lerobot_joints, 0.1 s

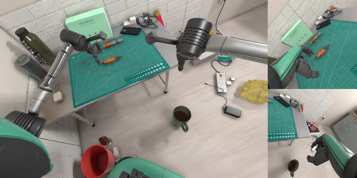R joints 101 18 -90 98 -140 82 -97, 594 50 209, 0 0 -100, 100 0 0, 19, tips 15 23 124, 16 70 125, 6 44 74, -10 40 66, -21 39 60. L joints 29 43 4 98 24 -74 32, 593 467 147, -2 1 -100, -87 -49 1, 66, tips 15 -6 125, 24 -88 126, 6 -88 125, -10 -40 66, -21 -39 60. Torso joints 58. Camera 249 36 597, 41 33 -85, 38 -91 -17
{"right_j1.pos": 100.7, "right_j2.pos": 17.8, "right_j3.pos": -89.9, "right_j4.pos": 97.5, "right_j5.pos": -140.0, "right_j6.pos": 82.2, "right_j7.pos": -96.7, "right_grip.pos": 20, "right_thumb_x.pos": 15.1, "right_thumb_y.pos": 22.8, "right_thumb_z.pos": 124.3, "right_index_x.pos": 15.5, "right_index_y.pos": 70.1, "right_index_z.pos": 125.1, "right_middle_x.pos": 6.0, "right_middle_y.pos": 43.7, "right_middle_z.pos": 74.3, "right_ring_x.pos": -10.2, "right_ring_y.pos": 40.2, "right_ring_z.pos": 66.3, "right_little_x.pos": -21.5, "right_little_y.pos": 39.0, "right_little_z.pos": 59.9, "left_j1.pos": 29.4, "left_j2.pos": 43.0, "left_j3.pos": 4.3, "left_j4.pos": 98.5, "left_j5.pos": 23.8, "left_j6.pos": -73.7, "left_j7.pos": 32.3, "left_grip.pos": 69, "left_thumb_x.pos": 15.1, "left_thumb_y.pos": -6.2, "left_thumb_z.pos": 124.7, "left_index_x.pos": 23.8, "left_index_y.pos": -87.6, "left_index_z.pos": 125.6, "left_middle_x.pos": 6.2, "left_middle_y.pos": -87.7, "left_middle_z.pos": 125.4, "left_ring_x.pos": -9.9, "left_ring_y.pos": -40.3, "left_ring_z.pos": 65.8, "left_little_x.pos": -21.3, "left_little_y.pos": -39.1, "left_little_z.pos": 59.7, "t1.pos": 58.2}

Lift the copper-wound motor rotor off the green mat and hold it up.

{"right_j1.pos": 100.6, "right_j2.pos": 17.8, "right_j3.pos": -89.8, "right_j4.pos": 97.5, "right_j5.pos": -140.0, "right_j6.pos": 82.2, "right_j7.pos": -96.7, "right_grip.pos": 14, "right_thumb_x.pos": 15.1, "right_thumb_y.pos": 27.8, "right_thumb_z.pos": 123.3, "right_index_x.pos": 15.5, "right_index_y.pos": 65.1, "right_index_z.pos": 124.1, "right_middle_x.pos": 6.0, "right_middle_y.pos": 43.7, "right_middle_z.pos": 73.5, "right_ring_x.pos": -10.2, "right_ring_y.pos": 40.2, "right_ring_z.pos": 65.4, "right_little_x.pos": -20.6, "right_little_y.pos": 39.0, "right_little_z.pos": 59.1, "left_j1.pos": 38.8, "left_j2.pos": 38.8, "left_j3.pos": -1.9, "left_j4.pos": 86.6, "left_j5.pos": 17.0, "left_j6.pos": -70.6, "left_j7.pos": 35.9, "left_grip.pos": 70, "left_thumb_x.pos": 15.2, "left_thumb_y.pos": -5.1, "left_thumb_z.pos": 124.6, "left_index_x.pos": 23.8, "left_index_y.pos": -87.7, "left_index_z.pos": 125.6, "left_middle_x.pos": 6.1, "left_middle_y.pos": -87.5, "left_middle_z.pos": 125.3, "left_ring_x.pos": -10.6, "left_ring_y.pos": -40.4, "left_ring_z.pos": 65.9, "left_little_x.pos": -21.0, "left_little_y.pos": -39.0, "left_little_z.pos": 60.3, "t1.pos": 58.2}
